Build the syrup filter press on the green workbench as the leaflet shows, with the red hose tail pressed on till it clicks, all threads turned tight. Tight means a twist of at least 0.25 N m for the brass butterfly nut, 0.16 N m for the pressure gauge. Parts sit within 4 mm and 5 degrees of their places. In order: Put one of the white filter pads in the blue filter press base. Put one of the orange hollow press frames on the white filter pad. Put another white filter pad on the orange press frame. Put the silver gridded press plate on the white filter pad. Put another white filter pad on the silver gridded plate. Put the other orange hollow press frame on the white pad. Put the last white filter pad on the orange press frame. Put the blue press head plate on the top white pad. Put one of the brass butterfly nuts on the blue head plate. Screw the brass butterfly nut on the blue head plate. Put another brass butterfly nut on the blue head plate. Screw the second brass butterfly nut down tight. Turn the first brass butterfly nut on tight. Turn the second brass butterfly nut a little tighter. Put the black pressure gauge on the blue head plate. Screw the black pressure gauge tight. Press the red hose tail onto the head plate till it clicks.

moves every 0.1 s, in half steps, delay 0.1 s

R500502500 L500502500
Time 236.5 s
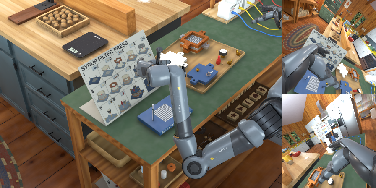C540 R640738672425539553553489584096t517487622i529606624m506607625r482607621e748737606 L513734575546538580589474462096t517513622i529394624m506393625r482393621e547785484

R500498500 L500498500
R500484500e499482502 L500484500e497478501
R500468500e500464500 L500468500e497462501
R501456498e499458502 L501456498e496452503
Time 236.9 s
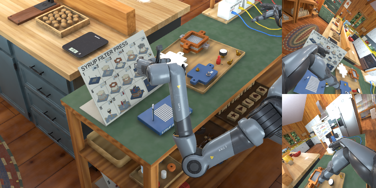C540 R640734672425539553553489584096t517487622i529606624m506607625r482607621e748733606 L513730575545538580589474462096t517513622i529394624m506393625r482393621e547781484

R501452498e499458502 L501452498e494450503
R500458500e499458502 L500456500e494452503
R499464502e499462502 L500464500e496458503
R499466502e499464502 L500466500e499460502
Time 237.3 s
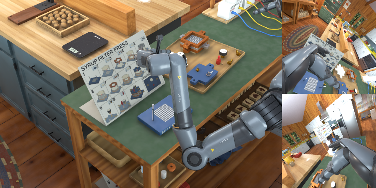C540 R640723672425539553553489584096t517487622i529606624m506607625r482607621e748724606 L513719575545538580589474462096t517513622i529394624m506393625r482393621e546771484

R500468500e500460500 L500468500e500460500
R501476498e502460497 L500476500e504466497
hold
hold
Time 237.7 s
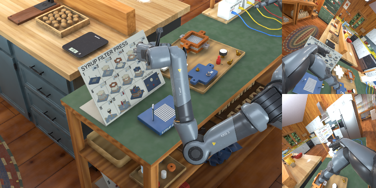C540 R640718672425539553553489584096t517487622i529606623m506607625r482607621e748717606 L513715575545538580589474462096t517513622i529394624m506393625r482393621e547765484

hold
hold
hold
B501500502
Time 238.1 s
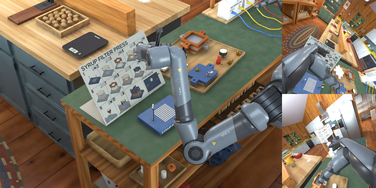C540 R640719672425539553553489584096t517487622i529606623m506607625r482607621e748717606 L513715575546538580589474462096t517513622i529394624m506393625r482393621e547766484

B504500511
B510500526
L496504500 B517501544
R489504503 B522501557
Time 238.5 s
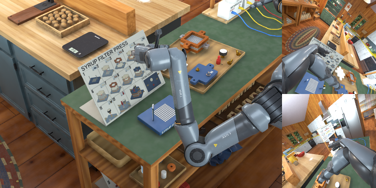C540 R628718673421539547547489588096t517487622i529606623m506607625r482607621e738718615 L507714567539538583591474469096t517513622i529394624m506393625r482393621e547766479

B525502564
R494502499 L495504497 B526502564
B525501560
B521501550
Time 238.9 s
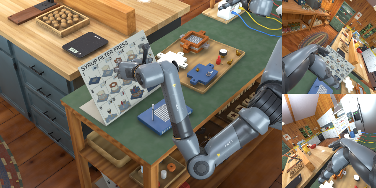C540 R584720673413540529527490596096t517487622i529606623m506607625r482607621e710717636 L489715544521539590596473489096t517513622i529394623m506393625r482393621e549766464

B516501539
L512498470 B509500524
R513482459
R514492467 L512496479
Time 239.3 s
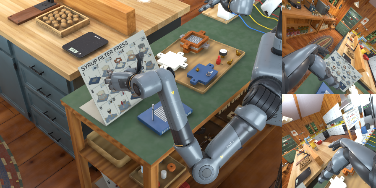C540 R573718668411539526523489597096t517487622i529606623m506607625r482607621e697718642 L486715532515538591596474495096t517513622i529394623m506393625r482393621e552767457

hold
hold
L493506512
R490506497
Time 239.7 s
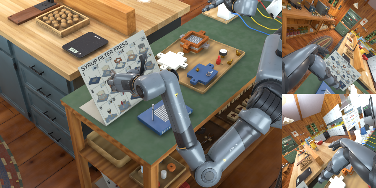C540 R574719669411539525522489597096t517487622i529606623m506607625r482607621e698718642 L487715535516539591596474495096t517513622i529394623m506393625r482393621e551766458

hold
hold
hold
hold
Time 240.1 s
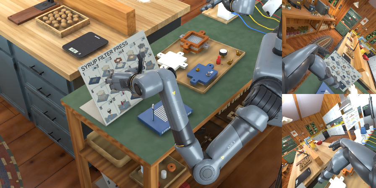C540 R575718669411539526523489597096t517487622i529606623m506607625r482607621e698718642 L487714533515539591596474495096t517513622i529394623m506393625r482393621e552767457

R500502496500500500500 L500502496500500500500
R499508502498500499500
R497510496496498500500 L502502501
R498512487492496502500
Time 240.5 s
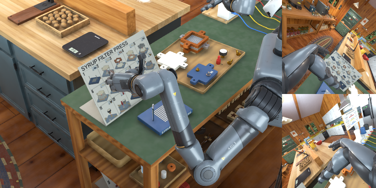C540 R574720671412540525523491597096t517487622i529606623m506607625r482607621e698718642 L487715534515539591596474495096t517513622i529394623m506393625r482393621e552767457

R495516484487496502500
R493524484483494502500e494506506
R490528490477494504500e493514508
R489534491475494504500e493514508
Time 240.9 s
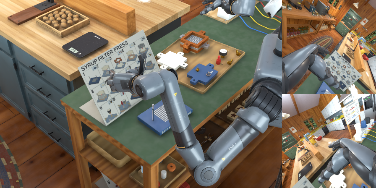C540 R572726667410540514518506598096t517487622i529606623m506607625r482607621e698721642 L487715534515539591596474495096t517513622i529394623m506393625r482393621e552767457

R489538487471492507500e496510507
R488538477466490508500e495518504 L502502497
R484538471463490509500e489518508
R479540468460490510500e487518511
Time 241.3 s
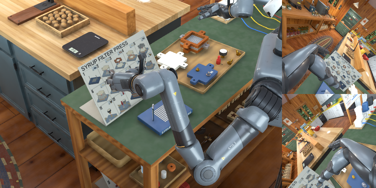C540 R568735663407536497510533594096t517487622i529606623m506607625r482607621e698726642 L487715534515539591596474495096t517513622i529394623m506393625r482393621e552767457

R476542466455490511500e489522512 L501504494
R474538465451490514500e482524513
R474536460447490517500e483526511
R471532457445490517500e484532512
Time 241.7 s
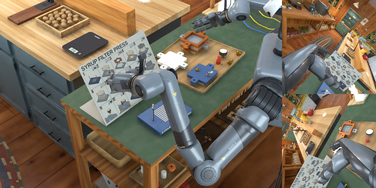C540 R563742656405523481500563578096t517487622i529606623m506607625r482607621e696732643 L487715534515539591596474495096t517513622i529394623m506393625r482393621e552767457

R470526458442492518500e482532513 L500500496
R467524461438494521500e474534513
R465522464434496520500
R465518469432500519500
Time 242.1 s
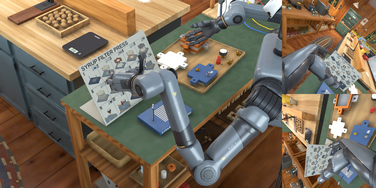C540 R555746648404497471485591540096t517487622i529606623m506607625r482607621e692740645 L487715534515539591596474495096t517513622i529394623m506393625r482393621e552767457

R463518475432502519500e465544513
R461522480429506518500e461548513
R459528487428508515500e457552511
R456536492427512512500e457556508
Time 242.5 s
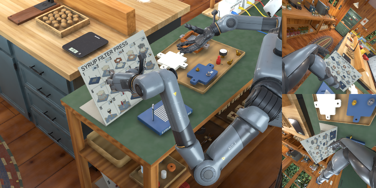C540 R545751644406469487472594481096t517487622i529606623m506607625r482607621e686747647 L487715534515539591596474495096t517513622i529394623m506393625r482393621e552767457

R455548498425516507500e451560505
R454562500426516502500e448560503
R452574501426520498500e445558504
R447570505429522492500e440544510
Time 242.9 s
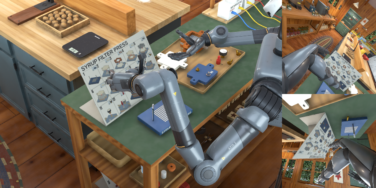C540 R535763646406469515466573441096t517487622i529606623m506607625r482607621e677756648 L487715534515539591596474495096t517513622i529394623m506393625r482393621e552767457

R444540519436524492500e436514524 L501502494
R447498542449526492500e436482538
R454466562459528491500
R464448574465530492500 L502502497
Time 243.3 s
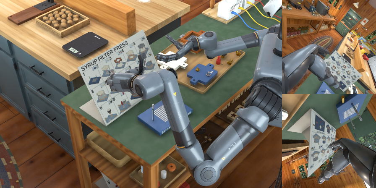C540 R524766656410486542456547423096t517487622i529606623m506607625r482607621e666752655 L487715534515539591596474495096t517513622i529394623m506393625r482393621e552767457

R472444578469532490500e456432538
R482448577470534488500e463430530
R492454576469536485500e466426524
R504456575470538484500e471424518
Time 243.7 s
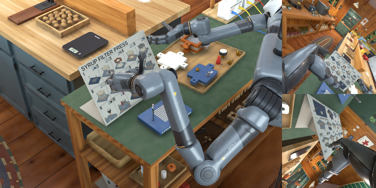C540 R519754678427510567438532428096t517487622i529606623m506607625r482607621e659736662 L487715534515539591596474495096t517513622i529394623m506393625r482393621e552767457

R518460571473540483500e480420512
R530462569473540483500e485416506
R544464565471540482500e491422500
R554474560471540482500e493440496
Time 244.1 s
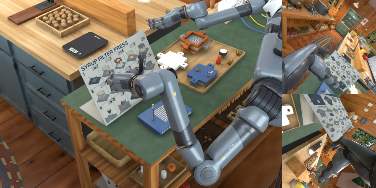C540 R526747694452535581423527443096t517487622i529606623m506607625r482607621e657717663 L487715534515539591596474495096t517513622i529394623m506393625r482393621e552767457

R558492553470538479500e493458496
R560512545470532476500e487478499
R558532536468526475500e484502505
R554550526467520473500e479516509
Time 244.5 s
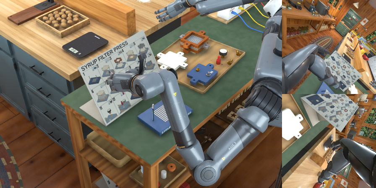C540 R539752705480560577416530455096t517487622i529606623m506607625r482607621e658706661 L487715534515539591596474495096t517513622i529394623m506393625r482393621e552767457

R547558510467512473500e473524512
R540554495465508476500e470524513
R537550484464504478500e467526514
R532542475465500481500e468522512
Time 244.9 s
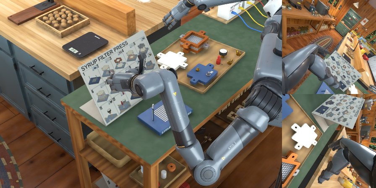C540 R549765704496581559420533450096t517487622i529606623m506607625r482607621e656706661 L487715534515539591596474495096t517513622i529394623m506393625r482393621e552767457

R529534468466498483500e465522513
R525524463467496486500e466518511
R520518461467494489500e466520511
R513510459467492493500e464520512
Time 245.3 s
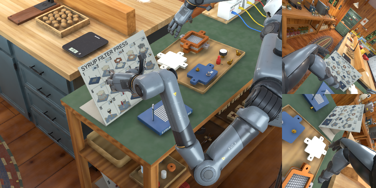C540 R554771696503593537426527438096t517487622i529606623m506607625r482607621e653705662 L487715534515539591596474495096t517513622i529394623m506393625r482393621e552767457

R513506459469492494500e465516510
R509500459472492496500e465516510
R507496463476492498500e468512508
R507494467477492501500
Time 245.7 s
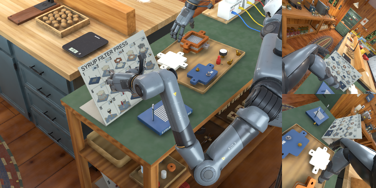C540 R555771687503598517431515429096t517487622i529606623m506607625r482607621e652704662 L487715534515539591596474495096t517513622i529394623m506393625r482393621e552767457

R504492468478492502500
R503492470483492502500
R502490476486494501500e468512508
R502490480487496502500e466510508
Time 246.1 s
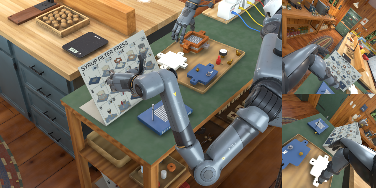C540 R556770682501600506435505425096t517487622i529606623m506607625r482607621e651704662 L487715534515539591596474495096t517513622i529394623m506393625r482393621e552767457

R501492482492496502500
R502494485495498502500
R501496489496498500500
hold
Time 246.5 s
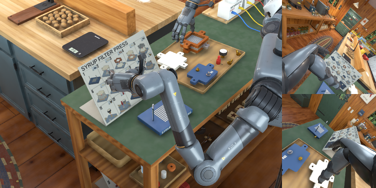C540 R555768679500600500436500423096t517487622i529606623m506607625r482607621e650704662 L487715534515539591596474495096t517513622i529394623m506393625r482393621e552767457

hold
hold
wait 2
R502498492
hold
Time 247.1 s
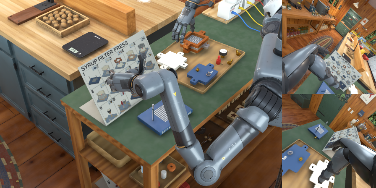C540 R555768679500600500437500423096t517487622i529606623m506607625r482607621e650704662 L487715534515539591596474495096t517513622i529394623m506393625r482393621e552767457

R503498495
hold
R503500495
hold
Rr500498500
Rr502475501
Rr505445485
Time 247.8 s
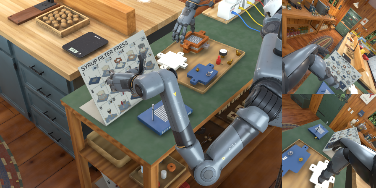C540 R556769679500600500437500423096t517487622i529606623m506607625r483601622e650704662 L487715534515539591596474495096t517513622i529394623m506393625r482393621e552767457

Rr505440460
Rr503460446
Rr501485463
hold
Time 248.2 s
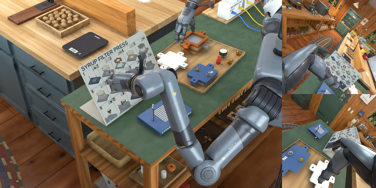C540 R556769679500600500437500423096t517487622i529606623m506607625r487541577e650704662 L487715534515539591596474495096t517513622i529394623m506393625r482393621e552767457

Rr500500495
R502502497t500503501i500497501m500497500
R502514497t500508502i499492501m500491500
R501530494t500512502i499489501m500488500r500500499
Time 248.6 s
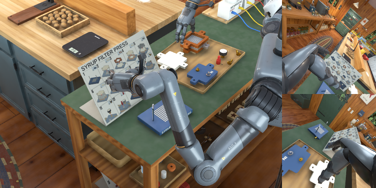C540 R556770679500600500437500423096t517490623i529602625m506604625r487540567e650704662 L487715534515539591596474495096t517513622i529394623m506393625r482393621e552767457

R501550494t500510501i499488500m500488500
R502568497t500511500i499489500m500488500
R500580496t500510500i499488500m500488500
R502584497t500510500i499488500m500488500
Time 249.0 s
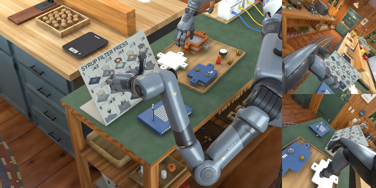C540 R556782679501600500436500423071t517502624i527589625m506590625r487540567e648708663 L487715534515539591596474495096t517513622i529394623m506393625r482393621e552767457

R505578496t500511500i500495500m500495500e458538509
R503566495501500503500t500503500i500496500m500495500
R500546496t500502500i500498500m500497500
R503530495t500502500
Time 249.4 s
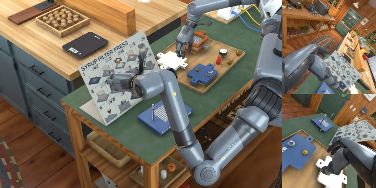C540 R555799679500600499437499423053t517511624i527580625m506581625r487540567e644713664 L487715534515539591596474495096t517513622i529394623m506393625r482393621e552767457

Rt500505500i500497500m500498500r500500499
Rt501517498i499492499m500492498r500500497
Rt500501500i500499500m500499500r500500499
Ri500502500m500501500r500500501
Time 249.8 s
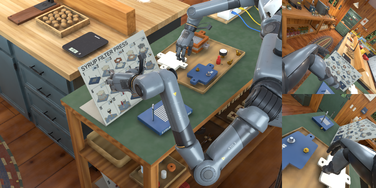C540 R556801679499600500437499423036t518522623i526574624m506575624r487540565e644713664 L487715534515539591596474495096t517513622i529394623m506393625r482393621e552767457

R502500497m500504501
hold
R498510495
R498524492
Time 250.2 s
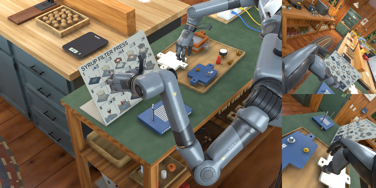C540 R555801679499600500437499423048t517514624i526579625m506579625r487540567e643714665 L487715534515539591596474495096t517513622i529394623m506393625r482393621e552767457

R496538491503498499500 L501502494
R496546491
R498542492
R500532496
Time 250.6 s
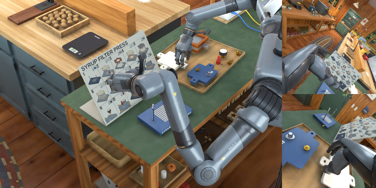C540 R554811678500600500437500422048t517514624i526579625m506579625r487540567e640718665 L487715534515539591596474495096t517513622i529394623m506393625r482393621e552767457

R501516498 L502500497
R500504500
hold
hold
